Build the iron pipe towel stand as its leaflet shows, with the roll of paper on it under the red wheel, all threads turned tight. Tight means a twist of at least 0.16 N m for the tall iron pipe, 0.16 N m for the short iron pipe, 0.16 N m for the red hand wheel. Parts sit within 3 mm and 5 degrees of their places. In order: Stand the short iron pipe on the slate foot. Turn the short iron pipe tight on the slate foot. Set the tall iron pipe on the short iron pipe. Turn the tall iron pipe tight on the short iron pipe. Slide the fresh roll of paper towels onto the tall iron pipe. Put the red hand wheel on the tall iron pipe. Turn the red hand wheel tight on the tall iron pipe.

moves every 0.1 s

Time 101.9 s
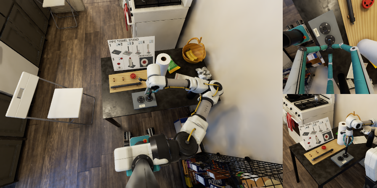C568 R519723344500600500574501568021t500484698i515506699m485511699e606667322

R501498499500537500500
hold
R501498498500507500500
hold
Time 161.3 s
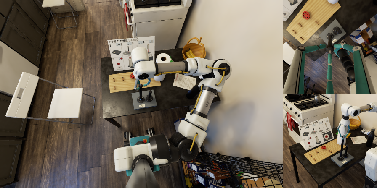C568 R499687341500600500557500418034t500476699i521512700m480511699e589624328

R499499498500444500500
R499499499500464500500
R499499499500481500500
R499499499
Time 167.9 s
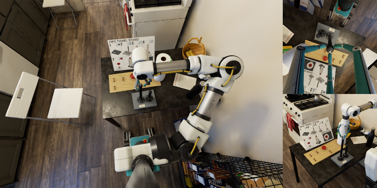C568 R500687341499600500401499490034t500476699i520512699m480512699e589610322

R499499498500422500500e504521509
R499499499500423500500
R499499499501423500500
R499499498501423500500e502519507
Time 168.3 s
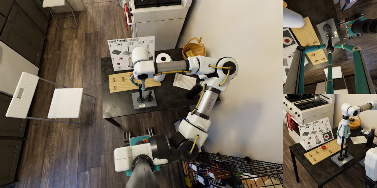C568 R499687341499600500444500417034t500476699i520512699m480512699e590617325

R499499499500423499500
R499499499500422500500
R499499499500422500500e501520507
R499499499500424500500
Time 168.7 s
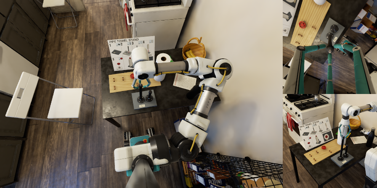C568 R500687341500600500528500404034t500476699i520512699m480512699e590623328

R499499498501432500500
R499499498501444500500e500513504
R499499499501464500500
R499499499500481500500
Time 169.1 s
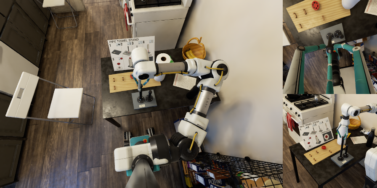C568 R500688341500600500582500443034t500476699i520512699m480512699e589628329

hold
hold
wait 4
R499500499
hold
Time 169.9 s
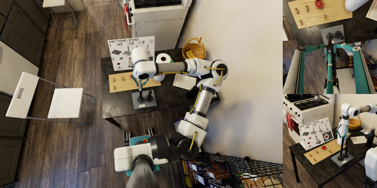C568 R499688341499600500585500448034t500476699i520512699m480512699e589628330

hold
R499499498500501500500t500504500i496498500m504498500
hold
R499499498500502500500t500504500i496498500m504498500
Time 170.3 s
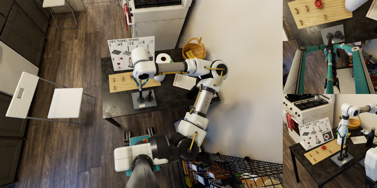C568 R499688341499600500585500447027t500480699i517510699m483510699e589628330

R499499499500503500500t500504500i496497500m504497500
R499499499500506500500t500504500i500499500m504497500
R499499499500511500500t500501500i498499499m502499499
R499499499500526500500t500510496i485492494m514492494
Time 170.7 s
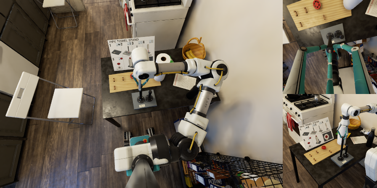C568 R499688341499600500580500440025t500481699i517509699m484510700e589628330

R499499499500544499500t500519492i473485488m525484488e503489495
R499499499500560499500i475487490m523484490
R499499499500569499500t500518494i475487490m523484490
R499498499500573500500m524484489e505484492
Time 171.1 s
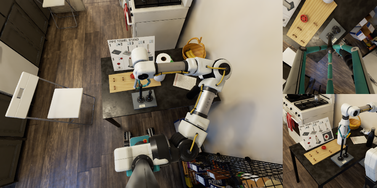C568 R500687341500600500528500404022t500483698i515509699m485510699e589624328

R499498499501574500500t500518494i474486489m525483489
R499498499501575500500i473486489e503481491
R499499499500575500500t500519493i473485488m526482488
R499498499500575500500t500521493i471484487m527481487e502482491
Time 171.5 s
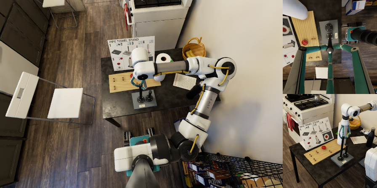C568 R499688341500600500447500415022t500483698i515509699m486510699e590618326

R499498499500575500500i470484486m528480486
R499498499500575500500t500523491i468483485m530479485e501481490
R499499499500575500500i467483485
R499498499500575500500t500525491i466483484m531478484e500480489
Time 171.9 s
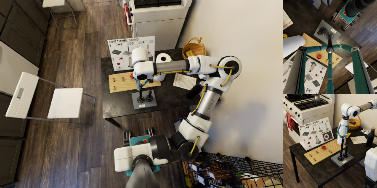C568 R499688341500600500401500484021t500483698i515508699m486510699e589612323

R499498499500575500500
R499498499500575500500e498480489
R499498499500575500500
R499498499500575500500e496478487
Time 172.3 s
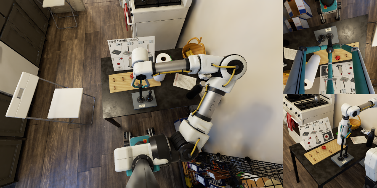C568 R499688341500600500422500563021t500483698i515509699m486509699e588605320

R499499499500575500500
R499499499500576500500e494477486
R499499499500576500500
R499498499500575500500e492475484
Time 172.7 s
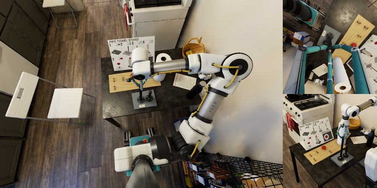C568 R499688341500600500497500600021t500483698i515509699m485509699e585597315

R499498499500575500500
R499498499500575500500e489473481
R499498499500574500500
R499498499500566500500
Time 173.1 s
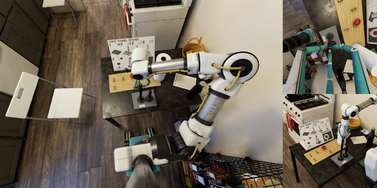C568 R499688341500600500572500569021t500483698i514509699m485509699e581589310

R499498499500554500500e489481485
R499498499500535500500
hold
hold
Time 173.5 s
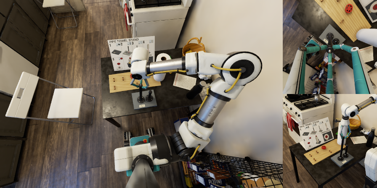C568 R500688341500600500593500536021t500483698i514509699m485509699e578584306

hold
hold
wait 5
R499497499501499500500t500512496i483491493m517488493
R499497499501496500500t500501500i500500501m500500501
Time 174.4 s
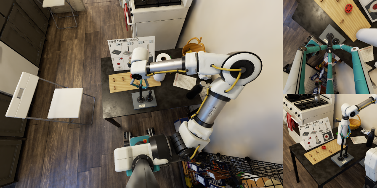C568 R500688341500600500593500537022t500483698i515509699m485509699e578583306

R499498499500484500500t500499500i501500500m499500500
R499498499500468500500t500499500i501501500m499501500
R500499499500450500500t500498499i501500499m499501499e515521515
R500499499500436500500t500498500i502501500
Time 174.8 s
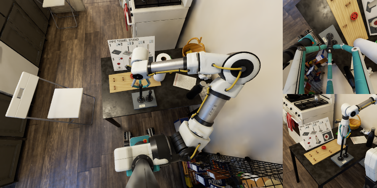C568 R500687341500600500573500568027t500480698i516510699m482510699e580587308

R500499498500427500500t500498500i502501500e516527518
R499499498500424500500t500499500
R499499499500423500500i502501500m498501500
R499499499500423500500t500499501e512527516
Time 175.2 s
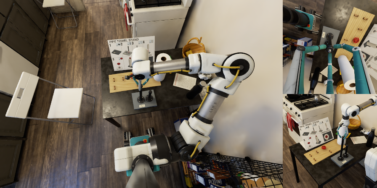C568 R500687341500600500497500600031t500479698i519511699m481511699e585596314

R499500499500423500500t500498501i502500500
R499499499500423500500m499500500
R499499498501422500500i501500500e508525513
R499499499501422500500
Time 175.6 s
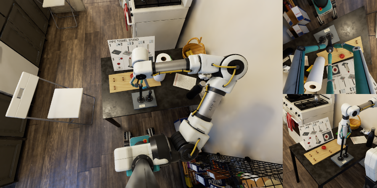C568 R500688341500600500421500562034t500477699i520511699m480511699e588604319

R499499498501422500500e506522510
R499499498500423500500
R499499499500423499500e503521510
R499499499500423499500
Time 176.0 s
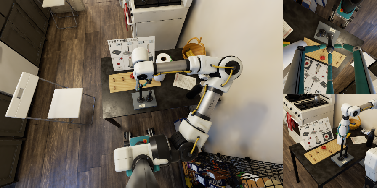C568 R499687341500600500402500479034t500477699i520512699m480511699e589611322

R499499499500422500500e502520509
R499499499500422500500
R499499499501422500500e504520507
R499499499501423500500
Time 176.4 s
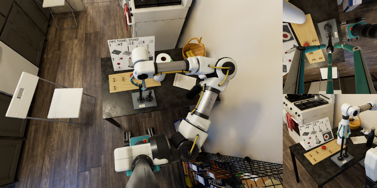C568 R500687341500600500454500411034t500477699i520512699m480511699e590618325

R499499498501423500500e502520507
R499499499500423500500
R499499499500422500500e501518506
R499499499500424500500
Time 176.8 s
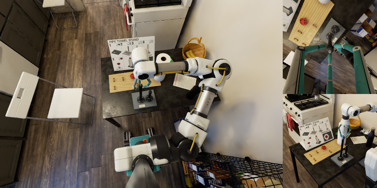C568 R500687341499600500538500407034t500477699i520512699m480511699e590624328

R499499499501432500500
R499499498501444500500e500513504
R499499498501464500500
R499499498500481500500
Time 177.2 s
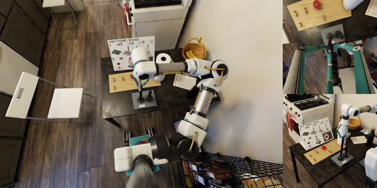C568 R499688341499600500583501445034t500477699i520512699m480511699e589628329

hold
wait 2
R499499499
Rt500504500i496498500m504498500
R499499499500501499500
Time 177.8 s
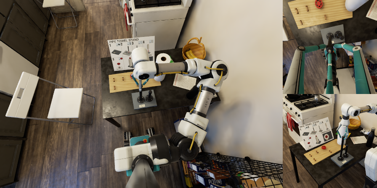C568 R499688341499600500585500447032t500478699i520511699m481511699e589629330

R499499499500502499500t500504500
Rt500504500i496498500m499500500
R499499499500504500500m499500500
R499499499500507500500t500499500i500500501m501500500
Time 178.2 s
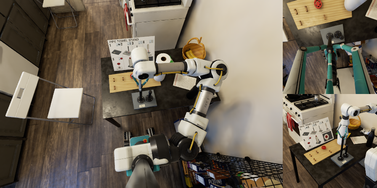C568 R500688341500600500584500446026t500482699i516509700m482510699e589628330

R499499498500518500500t500509497i488493496m514492496
R499499498501535500500t500518494i478487491m524487491
R499499498501553500500t500519493i476486489m523486490e504488494
R499499499500565500500i476488489
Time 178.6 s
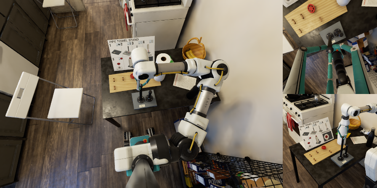C568 R499688341500600500562500422022t500483699i516507699m486511699e589627329

R499499499500571500500m520484491e505483492
R499499499500574500500t500517494i475489490
R499499499500575500500i474489489e503483492
R499499498500575500500
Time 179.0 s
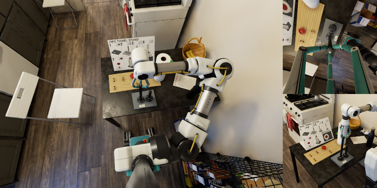C568 R500688341500600500486500401022t500484698i515508699m485510699e590621327

R499499499500575500500t500519493i473488488m522483489e502482491
R499499499500575500500
R498498499500575500500i472487488m523482489e501482491
R498499499500575500500
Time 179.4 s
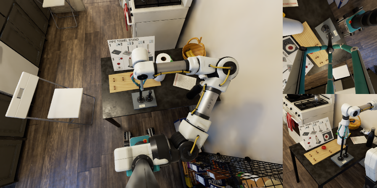C568 R500688341500600500417500445021t500484698i515508699m485510699e589615324

R499499499500575500500t500520493i470487487m524481488e500481490
R499499499500576500500t500523491i467485484m527479486
R499498499500576500500t500525490i465484483m529478485e499480489
R499499500500575500500
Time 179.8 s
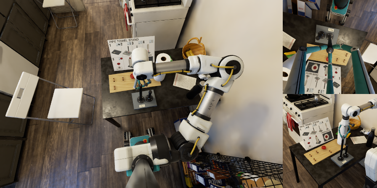C568 R499688341500600500404500526021t500484698i515508699m485510699e588608321

R499498500500575500500e497479488
R499498500500575500500i466485484
R499498500500575500500e495476486
R499499500500575500500
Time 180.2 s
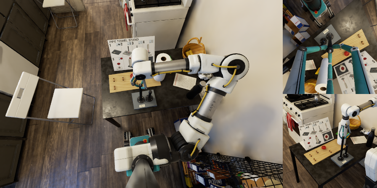C568 R499688341500600500456500590021t500484698i515508699m485509699e587601318

R499499500500575500500e493475484
R499499499500575500500
R500498499500575500500
R500498499500575500500e489475482
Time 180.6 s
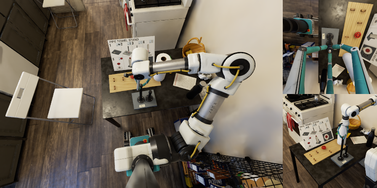C568 R499688341500600500538500593021t500484698i514508699m485509699e584593313

R500498499500570500500
R500498499500561500500
R500498499500545500500
R500498499500526500500
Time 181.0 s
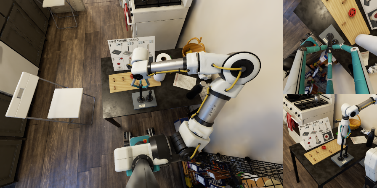C568 R500688341499600500589501545021t500484698i514508699m485509699e580586307

hold
hold
R500498499501501500500t500524491i466485484m530477485
hold
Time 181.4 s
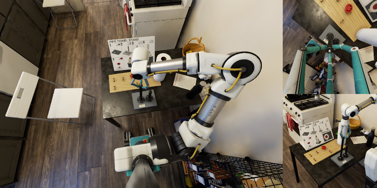C568 R500688341499600500593501536021t500483698i514508699m484509699e579585307

hold
hold
R499498498500499500500t500519494i475488489m524484490
R499498498500495500500t500506498i492495497m509496497
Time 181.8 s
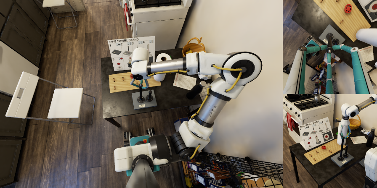C568 R500688341500600500593500536021t500483698i513509699m483507699e580585306

R499498498500483500500t500499500i501499500m501502500e503506504
R500499498500468500500t500499500i502499500m500502500
R499499498500450500500t500499500i502500500m500502500
R499499499500436500500t500498500i502500500m499502500e514525518
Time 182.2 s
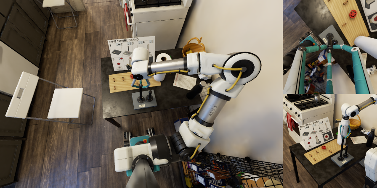C568 R500688341500600500579500561026t500481699i516510699m482509699e581587309

R499500499500427500500m498501500
R499499499500424500500e513527518
R499499498501423500500
R499499499501423500500t500499500i503501500m499501500e511526515
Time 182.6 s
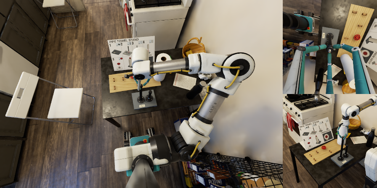C568 R500688341500600500508500600029t500479699i517510699m480510699e585596314

R499499499501423500500t500498501
R499499499500423499500i503501500m500502500e508525514
R499499499500422499500t500498501m500501500
R499499499500422499500t500499500e506523512
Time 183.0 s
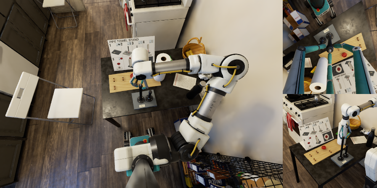C568 R499688341500600500429500570033t500477700i520511699m480512699e588604319

R499499499500422500500
R499499498500423500500e506522510
R499499498500423500500
R499499499501423500500e503521509
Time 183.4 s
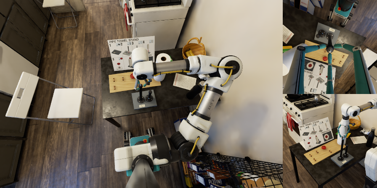C568 R499688341500600500401500490034t500476699i520512699m480511699e589612323

R499500499500423500500
R499499499501422500500e503519507
R499499499500422500500
R499499498501422500500e502517506
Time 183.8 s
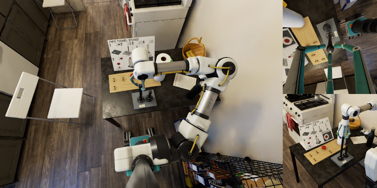C568 R499688341499600500444500417034t500476699i520512699m480511699e590618325

R499499498501423499500
R499499499501423500500
R499499499500423500500e500520507
R499499499500424500500
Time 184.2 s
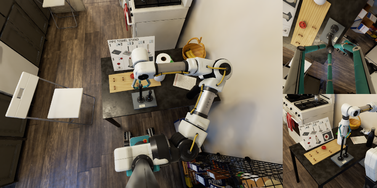C568 R499688341499600500527500404034t500476699i520512699m480511699e590624328

R499499499500432500500
R499499498501444500500e500513504
R499499498501464500500
R499499498500481500500
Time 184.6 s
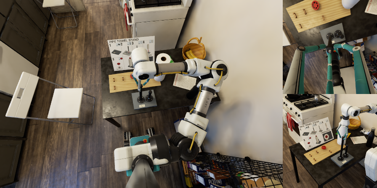C568 R499688341499600500582501442034t500476699i520512699m480511699e589629330

hold
hold
hold
R499499499
Rt500505500i496498500m504498500
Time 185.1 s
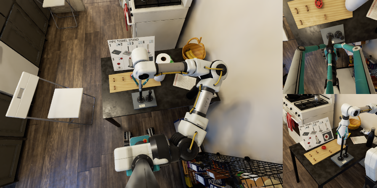C568 R499688341499600499585500447034t500476699i520512699m480511699e589629330

R499499499501501500500
Rt500505500i496498500m504498500
R499499498500502500500t500505500i496498500m504498500
R499499499500504499500t500505500i496498500m500501500
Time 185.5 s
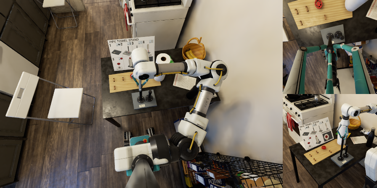C568 R499688341499600500584501446025t500482700i517510700m483510700e589629330

R499499499500507499500t500505498i493496497m507496497
R499499499500519500500t500515494i480488492m521488492
R500499498500536500500t500519492i476486489m525484489e503493496
R500499499500554500500t500518493m523485490
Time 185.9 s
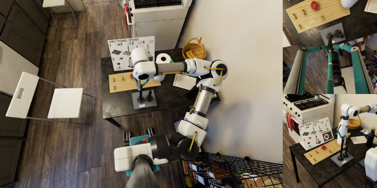C568 R499688341500600500573500432022t500484699i516508699m485510699e589628330

R500499499500566500500i475488490e504485493
R499499499500573500500t500520492i472486488m526484488
R500499499500576500500t500521492e502482492
R499499498500576500500i471485487m527483487
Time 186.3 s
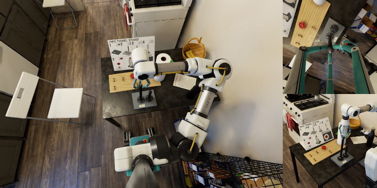C568 R499688341500600500505500400021t500484698i515508699m485509699e590623328

R499498498500576500500t500523491i468483485m530481485
R499498498500577500500t500525490i466482483m532480484e501483492
R499498499500577500500
R499498498500577500500e501480490
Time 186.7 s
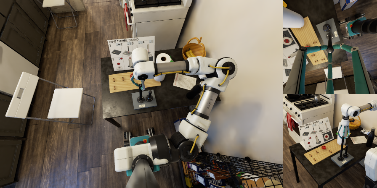C568 R500688341500600500427500431021t500484698i515508699m485509699e590617325

R498499499500577500500
R498498499500577500500e499480490
R498498499500577500500
R498498499500577500500e498479489
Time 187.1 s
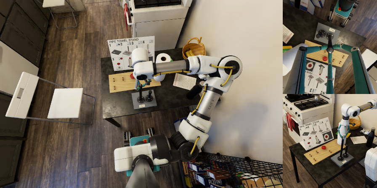C568 R499688341500600500401500511021t500484698i515508699m485509699e589610322

R498499499500576500500
R498498499500576500500e497477487
R499498499500576500500i465484484
R499498500500577500500e495477486
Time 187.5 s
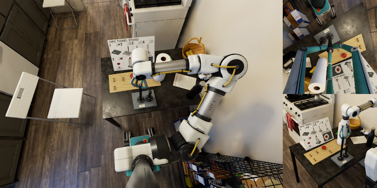C568 R499688341500600500443500582021t500484698i515508699m485509699e587603318

R499498500500577500500
R499498500500572500500e493478486
R499498500500562500500
R499498500500546500500
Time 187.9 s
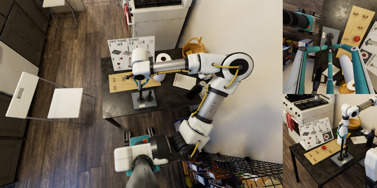C568 R499688341500600500521500598021t500484698i517506699m487511698e584595314

R499498500500527500500t500525491i463487484m529477485
Ri461490483m526475485
Ri461492484m525473486
R498498500501501500500i460492483m524472485
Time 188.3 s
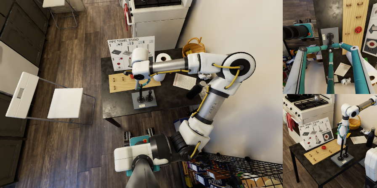C568 R500688341500600499543501590021t500484698i518504699m489512698e584593313

hold
Ri459493483m524471485
R499498500500501500500
R499498500500508500500t501525491i459494483m524470485
